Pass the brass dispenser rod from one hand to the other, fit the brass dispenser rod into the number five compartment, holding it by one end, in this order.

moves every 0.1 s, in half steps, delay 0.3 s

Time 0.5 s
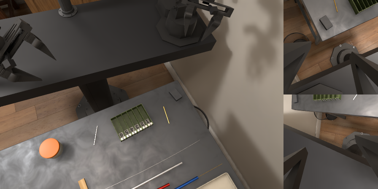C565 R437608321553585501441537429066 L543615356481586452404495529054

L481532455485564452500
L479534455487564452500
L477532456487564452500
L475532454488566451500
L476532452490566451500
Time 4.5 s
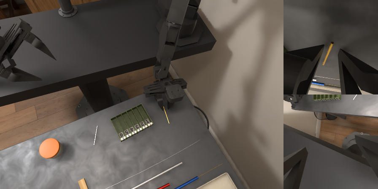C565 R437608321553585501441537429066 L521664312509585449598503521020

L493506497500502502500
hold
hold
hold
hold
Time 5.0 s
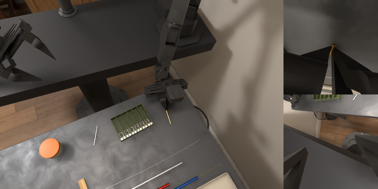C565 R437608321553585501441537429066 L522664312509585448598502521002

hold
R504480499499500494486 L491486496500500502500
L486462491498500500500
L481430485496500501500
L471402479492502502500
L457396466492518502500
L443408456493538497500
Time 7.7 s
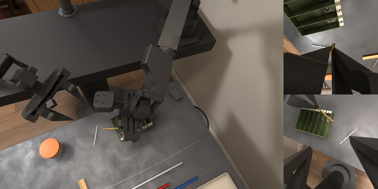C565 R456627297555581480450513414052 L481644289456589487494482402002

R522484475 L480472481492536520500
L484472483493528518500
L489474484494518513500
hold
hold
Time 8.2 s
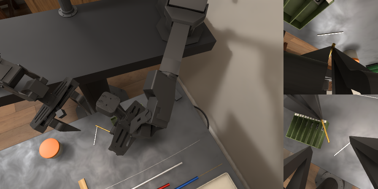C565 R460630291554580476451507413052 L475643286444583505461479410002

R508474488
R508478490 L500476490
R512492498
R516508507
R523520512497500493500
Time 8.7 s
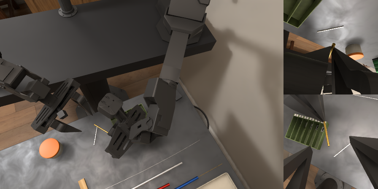C565 R461631291554580475452506413052 L474642285440579511453476415002

R528528517496500491488
R528526517496500491500
R525522512496500491488
R524510506496498491500
R525502501
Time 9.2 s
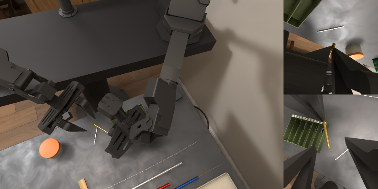C565 R463636291556579474451506413040 L474642285440579511453476415002

R523496502497498493500
R525490501498500492500
hold
hold
hold
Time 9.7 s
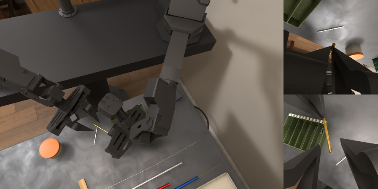C565 R466641292557577473451506413028 L474642285440579511453476415002

hold
R517472503498498492472
hold
hold
hold
hold
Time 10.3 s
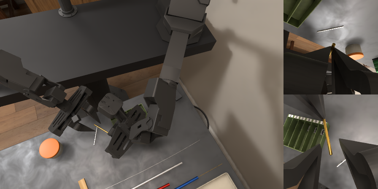C565 R467642291558577472450506413010 L474642285440579511453476415002

hold
L500476490494500503517
hold
hold
L500478490
L506468491494498501510
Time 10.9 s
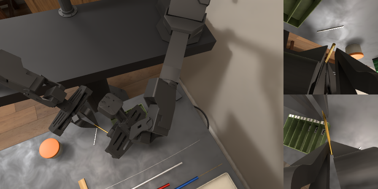C565 R467642292558577473450507413003 L474642285440579511453476415019

L517450493
R517472505499504494500 L539434490496498501536
R524472510501512496500 L568418483496498501500
R532472516506524499500 L594410471
R544474526511534502500 L610412460
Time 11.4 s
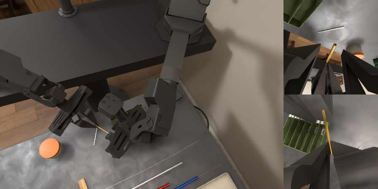C565 R467642292558577473450507413003 L474642285441580512453477415044

R553476530513544504500 L608420459
R559480531515552503500 L591428466
R557486532515554503500 L564440475
R553492532515550501500
R545494530514542499500
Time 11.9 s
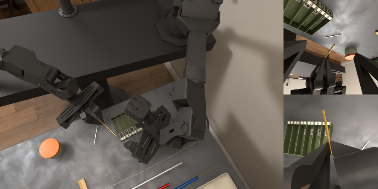C565 R471642294550580467435510425003 L490636282441580513453480414065

R538494525512534498500
R528488519507524497500
R521482512
hold
R514474508501502494500
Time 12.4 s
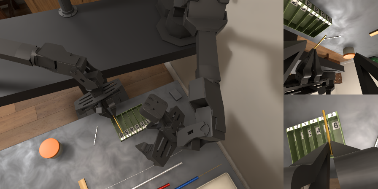C565 R480646299533587462412513454003 L499632279441580512454478414065

hold
hold
R522482510497498493500
R529494515494496491500
R534506518
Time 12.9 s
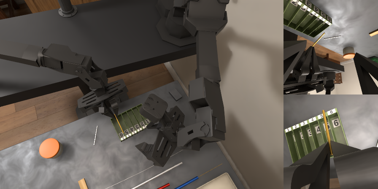C565 R481647300530587462410513458003 L499632279441580512454478414065

R535512522494496491500 L499472494
R524520518495496493500
R514526511497498496500
R508522509497498496500
R503522506
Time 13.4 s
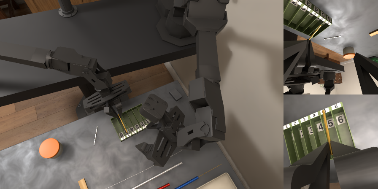C565 R483651301531586461411512457003 L499632279441580512454478414065

R505510507
R507504507
hold
hold
hold
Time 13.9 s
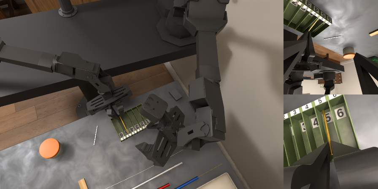C565 R484659302531586460411512456003 L499632279441580512454478414065

hold
R507486507499498496510
R507486507499500496505
R512468508501498494500
R520438508500498490500
R522412508499498486500
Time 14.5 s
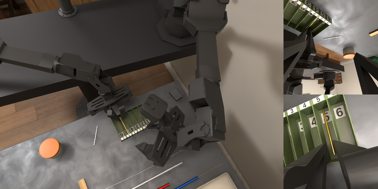C565 R484660302532586459411512456010 L499632279441580512454478414065

R524392506
R513386506498498488500
R497382507498498492500
R482382510498498492540
R464380513498498492540
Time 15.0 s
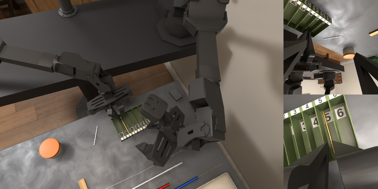C565 R484657302531586460411512456005 L499632279441580512454478414065

R456384515498498490540
R456388515498500488524
R468404512
R482424512
hold
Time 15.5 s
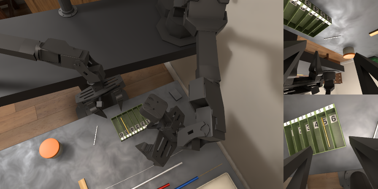C565 R477644303531586460411511456064 L499632279441580512454478414065

hold
hold
R507450507500498490500
hold
hold
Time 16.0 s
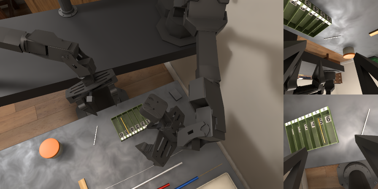C565 R473640304531586459411511456066 L499632279441580512454478414065

hold
hold
hold
hold
hold
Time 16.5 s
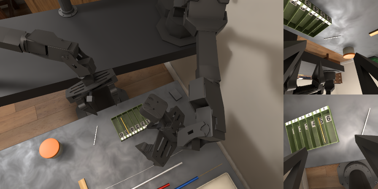C565 R473640304531586460411512456066 L499632279441580512454478414065

hold
hold
hold
hold
hold
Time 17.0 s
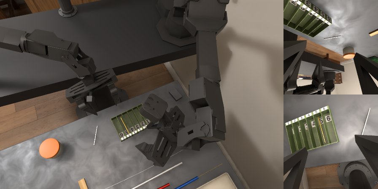C565 R473640304531586460411512456066 L499632279441580512454478414065

done
